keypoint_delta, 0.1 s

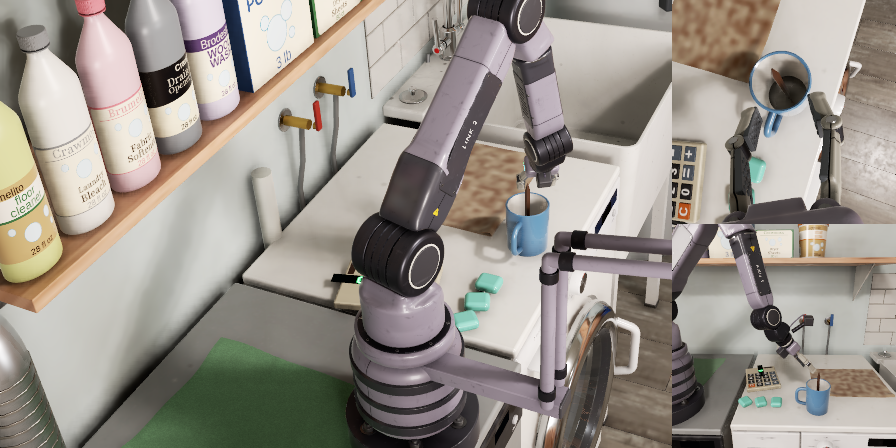R 241 1001 1471, 2 78 62, 100 -3 1, 40. Camera 1182, -6 58 81, 99 11 0

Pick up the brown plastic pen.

R509519509485495500484497510
